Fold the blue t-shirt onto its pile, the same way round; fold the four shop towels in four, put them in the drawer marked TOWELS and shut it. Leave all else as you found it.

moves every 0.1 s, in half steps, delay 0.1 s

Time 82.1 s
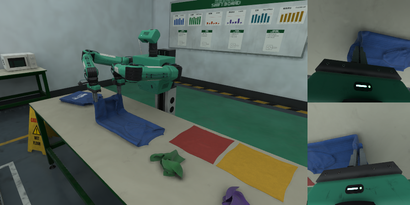C522 R398620553500600501425500566007e364551638 L434620594500600500575500434002e477559513

R545448462 L543450465500500500500
R544450463 L543450465
R543452465500500503500 L544452463502500501500
R544452463504500505500e538472448 L544452463505500504500
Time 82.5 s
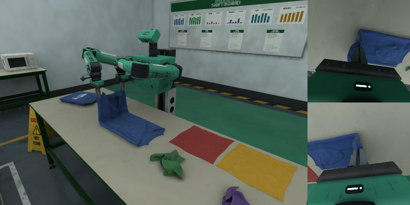C522 R408610545499600501425499566007e370546629 L443610586499600501575501434002e488554505

R545452462505500506500e545468446 L544454463504500505500
R545452462504500505500e544472450 L545454462504500505500
R540456465504500505500 L540456465505500504500
R535462471 L536462470503500502500
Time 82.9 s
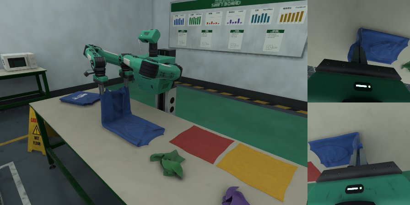C522 R416601537496600504425494566007e379539618 L451601579495600504575506434002e502551498

R527472478503500502500 L527472478502500501500
R519478485 L519480485502500501500
R511488493 L511488493
hold
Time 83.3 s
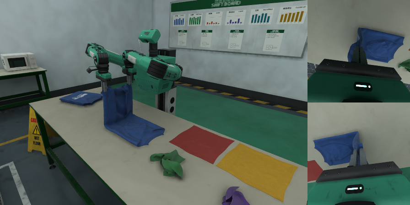C522 R421595532494600506425492566007e384537613 L457596574494600506575508435002e510551495

hold
hold
R500498503
hold
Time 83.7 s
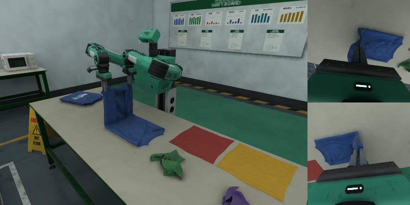C522 R421595532494600506425492566007e384537613 L457596574494600506575508435002e510551495

L500500503
R499498504 L499500504
hold
hold
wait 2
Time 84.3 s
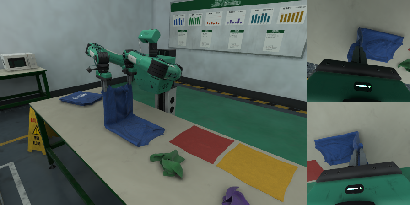C522 R421595533494600506425492566007e383537613 L457596574494600506575508435002e509551495

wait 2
L499498504
R498498506 B500502500
R497498508 L497498508 B500503500
R497498508 L497498508 B500504500
R494498508 L494500508 B500505500
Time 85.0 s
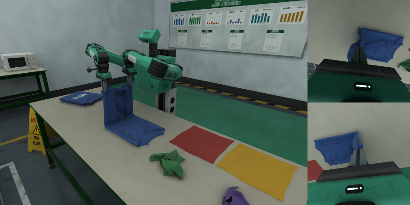C522 R421595533494600506425492566007e383537614 L456596574494600506575508435002e509550495

R491498511 L491500511 B499506500
R490498513 L490498513 B499507500
R489498514e495496509 L489498514 B499508500
R487498513 L487498513 B500510500
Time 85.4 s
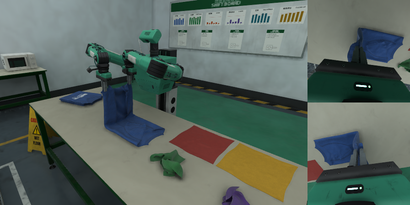C522 R421595533494600506425492566007e384537614 L456596574494600506575508435002e508550494

R486498515 L486498515 B500510500
R483498515 L485498516500500503500 B499511500
R481498518 L484500518 B499512500
R482496519 L482498519 B499513500
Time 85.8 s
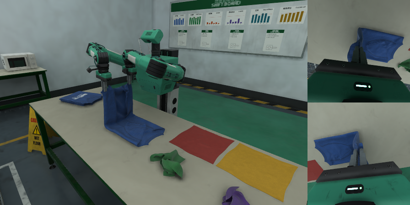C522 R420596533494600506425492566007e385537615 L456596574493600506575509435002e507549493

R482496519 L482498519 B499513500
R480498520 L480498520 B499514500
R480498522 L478498521 B499515500
R478498521e488498519 L478498521 B499516500
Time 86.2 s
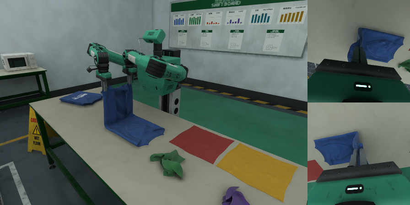C522 R420595533494600506425492566007e386538615 L456596574493600506575509435002e506549493

R478498521 L479500524 B499516500
R477498523 L477500523 B499516500
R476500524 L477500523 B499516500
R476498524 L476498524 B499517500
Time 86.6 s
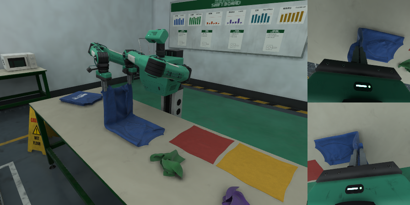C522 R420595533494600506425492566007e388538616 L456596574493600506575509435002e506548492

R476498524 L476498524 B499518500
R477498523 L476498524 B499518500
R477498523e490500523 L477498523 B499517500
R476498524 L476498524 B499517500
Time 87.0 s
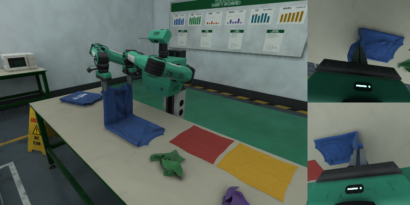C522 R421596533494600506425492566007e391538617 L456596574493600506575509435002e505547492

R476498524 L476498524 B499517500
R474498523 L476498524 B499517500
R477498523 L477500523e480498520 B499517500
R478496521 L477498523e481494521 B499517500
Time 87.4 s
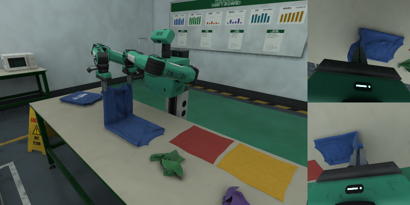C522 R420596533494600506425492566007e394539619 L456596574493600506575509435002e506547492

R478496521 L480498522 B499517500
R478498521 L481498521 B499516500
R480498520 L480498520 B499515500
R480498520e495500519 L478498521 B499515500
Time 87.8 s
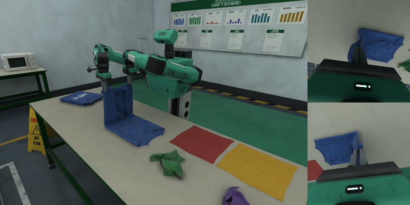C522 R420595533494600506425492566007e397540619 L456596574493600506575509435002e506546493

R481498521 L480498520 B499515500
R482498519 L484498518 B499514500
R485498516 L485498516 B499512500
R485498516 L485498516 B499512500
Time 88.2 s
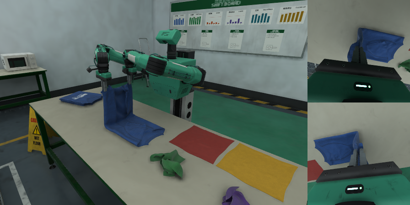C522 R421595533494600506425492566007e401540620 L456596574493600506575509435002e507546493

R485498516 L485498516 B499511500
R487498513 L489498514 B499510500
R490498510 L491498511 B499509501
R491498511 L491500511 B500509500
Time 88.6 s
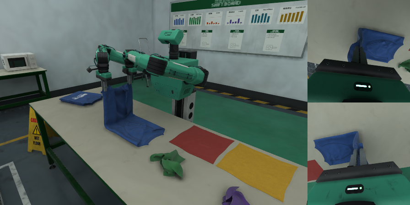C522 R420595533494600506425492566007e403541621 L456596574493600505575509435002e508546494

R493498509 L493498509 B500508500
R494498508 L494498508 B500506500
R495498506 L495498506 B499505500
R497496508 L497498508 B499504500
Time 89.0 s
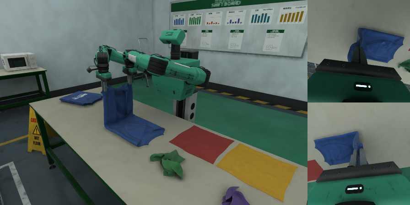C522 R420596533494600506425492566007e404542621 L456596574493600506575509435002e509546494

R499496504 L499498504 B500503500
R502498501 L502498501
L500498500501500498500
hold
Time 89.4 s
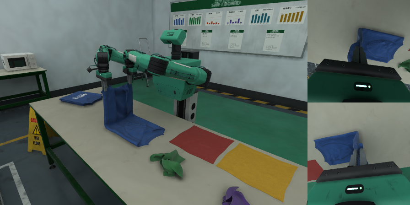C522 R420596533494600506425492566007e405542621 L456596574494600506575509435002e509546494

hold
hold
hold
hold
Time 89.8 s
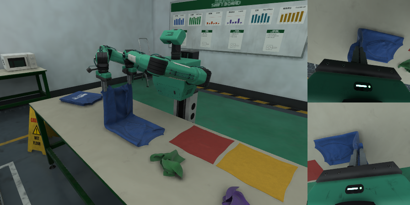C522 R420595533494600506425492566007e405542621 L456596574494600506575508435002e509546494

hold
hold
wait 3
R512506491502500501500 L512506491502500501500
R522514484502500504500 L521516483502500504500
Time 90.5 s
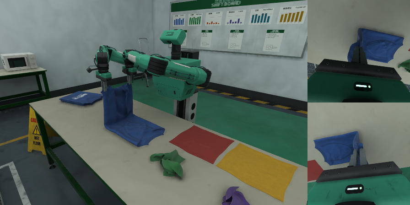C522 R420596533494600506425492566007e405542620 L456596574494600506575509435002e509547493

R534526473504500505500 L533526470504500505500
R541532466504500505500 L543534465504500505500
R544538463505500506500 L544538463506500505500
R543538465505500506500e517502440 L543538465506500505500
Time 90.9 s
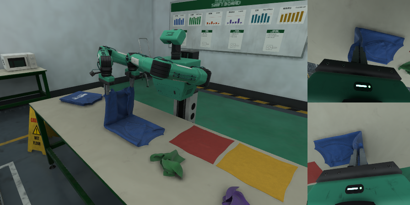C522 R427602527490599508425487565007e407544610 L463603568490599508575513435002e516552483

R541538466505500506500 L543538465504500505500
R541538466504500505500 L541540466504500505500
R541540466504500505500 L540540465505500506500
R540542468505500506500 L540542465505500506500
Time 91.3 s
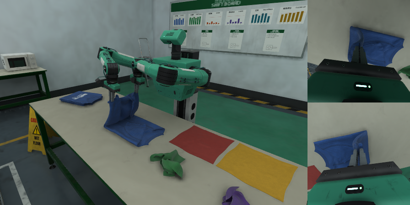C522 R437612518486598512426481565007e411545597 L473613560485598513574519435002e525558472

R540542468505500506500 L540542465505500506500
R540544468505500506500e528516438 L540544468506500505500e552532457
R539544470505498506500e530516439 L537544468506500505500e554532461
R539544470504498505500e528524441 L537546468504500505500
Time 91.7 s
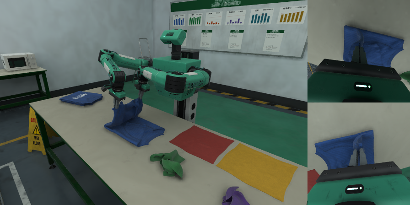C522 R444621512482597516427475564007e416548584 L480621553482597516573524436002e535565463

R537546468504500505500e530528442 L537546468504500505500
R536546470505500506500e534526443 L536546470505500506500
R536548470505500506500e537528443 L536548470505500506500
R536546470504500505500 L536548470505500506500
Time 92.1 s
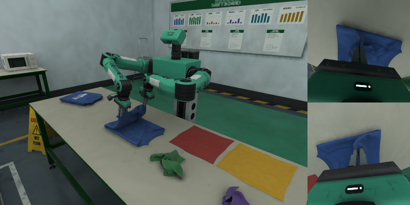C522 R451631505477595520428470562007e423554572 L487631546478596520572530437002e548574456

R538548471504500505500 L536548470506500505500
R535546471504500505500 L535546471505500506500
R536548470504500505500 L533546470504500505500
R535548471504500505500 L535548471504500505500
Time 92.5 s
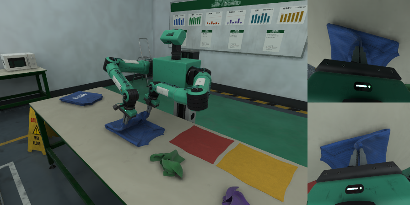C522 R459641498474594523429465562007e431561562 L495642540473594523570535438002e563583451

R535548471504500505500e550534453 L533550470504498505500
R535546471504500505500 L535548471504498505500
R532542475504500505500 L531542473505500504500
R529540479504500505500 L527540478505500504500
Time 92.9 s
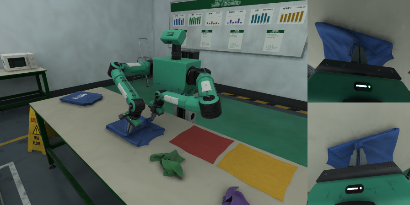C522 R467652492470592526431460561007e442569553 L503653533470592526569539440002e579590449

R521530483 L521532483502500504500
R513520490500498503500 L514522488500500503500
R507510498 L506510495
hold
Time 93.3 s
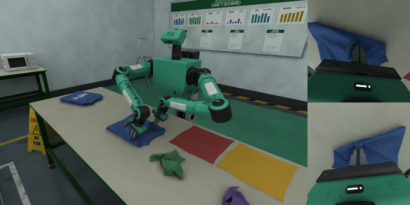C522 R471658488468591528432458559007e447573549 L507659529468591528568542440002e587593449

hold
hold
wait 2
R506500499496500495500 L508500499496500495500e494488498
R511504496490500490500 L519504495492500491500
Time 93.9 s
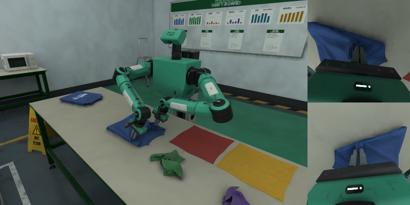C522 R471658488468591527431458559007e447573549 L507659529468591527568542440002e586592449

R515504494487500487500 L522504494489500489500
R514504495490502487503 L519504495488500486510
R512502497488500486500 L515504497488500486507
R507502498487500485510 L510504497487500485510
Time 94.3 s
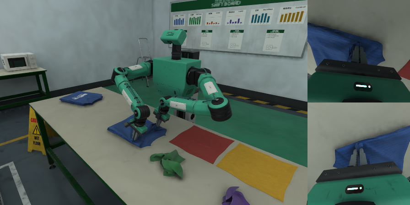C522 R474660486477595520429469563010e443574552 L511660527477595520572531437012e583590449

R503502500487500485500e472504519 L506502499485500483500
R504502501487500485510 L503502500485500483510
R504502501487500485500 L503502500485500486500
R504502498487500485500 L504500498487500487500
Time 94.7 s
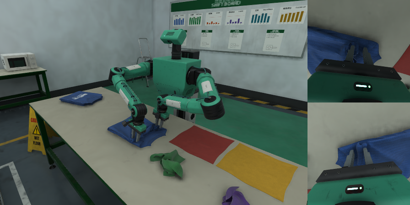C522 R475660486489599510425486565030e436575556 L512661526489599509575514435028e572588450

R509500495490500490500 L509500495492500491500
R516500489 L516500489495500494500
R526500482497500498500 L524500483
R528500477496500495500e522510482 L527500478497500498500
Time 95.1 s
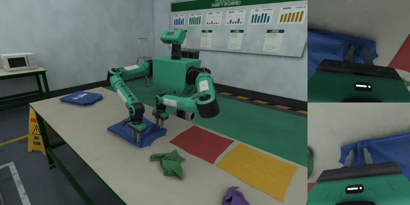C522 R478661483494600505425492566030e436577556 L515661524494600505575507435028e572587450

R527500478496500495500e522506484 L527502478496500495500e531490493
R526498480495500496500 L525500481496500495500e524484496
R521498483495500496500 L521498483495500496500e518488499
R521500486495500496500 L518500486495500496500
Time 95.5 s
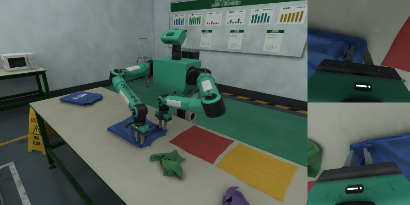C522 R483661478497600502425496566030e440578554 L520662520497600503575504434028e578585449

R517498488495500496500 L514498488495500496500
R512496491 L512498491496500495503
R508492496498500499500 L509492495
R507486498498500499503 L507486498
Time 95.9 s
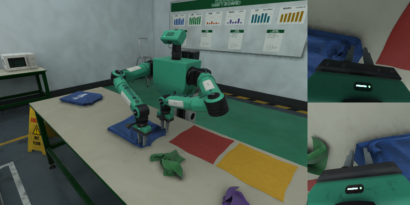C522 R486661476499600500425499566030e441579552 L523662517500600500575500434031e580584448

R506476499 L506476499
R504468501 L504470498
R504466501 L503468500
R503468502 L502468501500500500503
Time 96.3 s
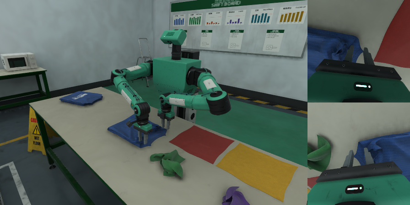C522 R488655475500600500425500566033e441576553 L524656516500600500576500434031e582580448

R502472501 L502472501
R500478503 L502480501
R500488503 L500488503
hold
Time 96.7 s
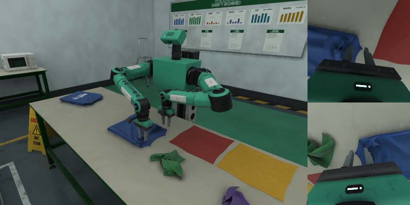C522 R488651475500600500425500566033e441574553 L525652516500600500576500434034e584578448

hold
R500498503
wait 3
L498498503
hold
hold
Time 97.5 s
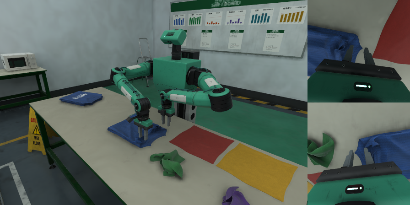C522 R488651475500600500425500566033e441574553 L524652516500600500575500434034e583578448

hold
R487496513500500500503e489496507 L496498502500508500503
R475492526498500499505e474490520 L490494503500514500506
R459490539e456490534 L485492503500522500500e483490499
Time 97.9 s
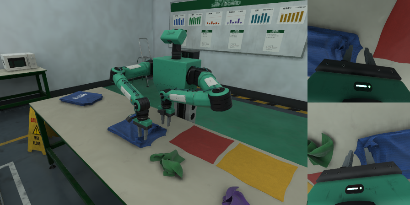C522 R485650477500600499425500566038e438572555 L523651516500600501572500431040e582577448

R452488549500500497503e447490545 L482490504498528499504
R448482551 L479486501499530502500
R449490552500500497503 L479490501500530500504
R449490549497500498500 L479490501500530500500
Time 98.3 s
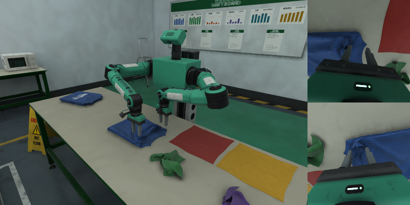C522 R475648487502600499425502566044e427570565 L519649516500600500556500417048e578575448

R450492547497500498503 L478492503500530500504
R453492547e462494546 L478494503500532500500
R454492546500500497503e466492544 L478494503500532500503
R456494544e467496545 L479496501500530500500
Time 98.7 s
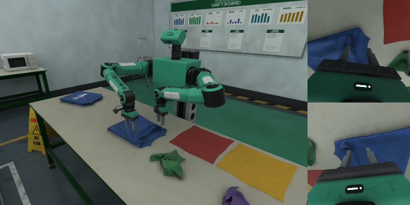C522 R463647498503600497425505566050e417568576 L514648516500600500532500405055e574573449

R457498542498500499500e469502547 L477498500499530502503
R458500541498500499500e470502548 L476498502499530502500
R458498541498500499500e471500551 L476498502500530500503
R460500542500500497500e474504546 L476498502500530500500
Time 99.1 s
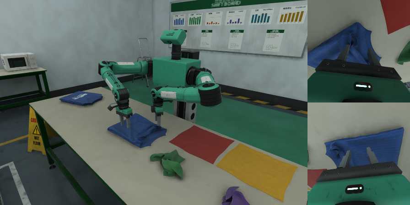C522 R455647505504600496425506566050e410568587 L509648515500600500513500401061e570572450

R461500540498500496503e476504547 L478500503500530500503
R459502539 L478500503500530500500
R459502539498500499500 L478500503500530500500
R462502539498500499500 L476500502500530500500
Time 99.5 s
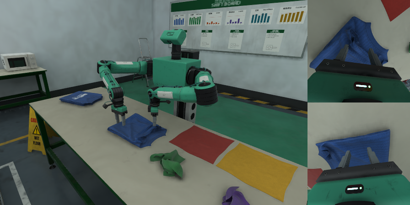C522 R446647513506600494425508565053e405568598 L504648515500600500490500400064e565572450

R465502536497500498500 L476502502500532500505e478496506
R466504534 L474502500499532502500e478492506
R467504533500500497503 L474502500499530502503
R469506529500500497500 L474504500500530500500
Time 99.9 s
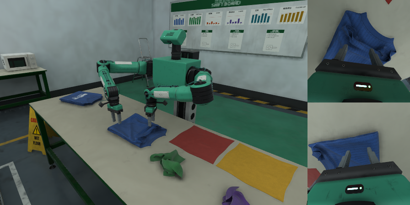C522 R438649521509599493425511565056e402570608 L497649515500600500465500406072e560571452

R473508528497500498500 L473506502500530500503
R477508523 L472506501500530500500
R480510520498500499500e494506523 L469506501500530500500
R486514515e497502513 L469510501500528500500
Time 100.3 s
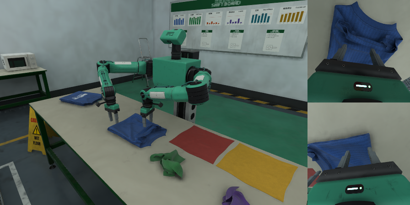C522 R433651525510599491425513565056e400571616 L492650515500600500447500415075e555572453

R490518513498500499500 L472516501500524500500
R494524508 L477520500500520503500
R498524503 L480520500500514503500
R502516501 L492514501
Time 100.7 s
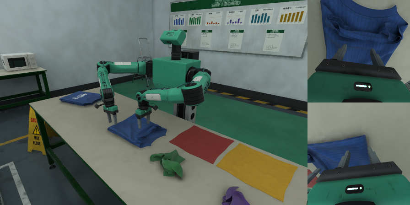C522 R431656527510599491425514565056e399574617 L486655515500600500435500424075e551575455

R502504501 L499504502500502500500
hold
hold
hold
hold
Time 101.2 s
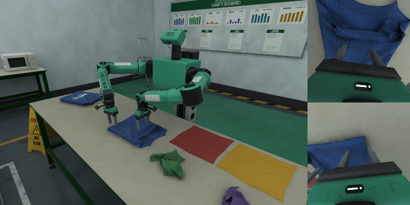C522 R431656527510599491425514565056e399574617 L486655515500600500434500425075e551575455

R503498500 L504498498
hold
hold
hold
R500502500500500500503 L502502501500500500503
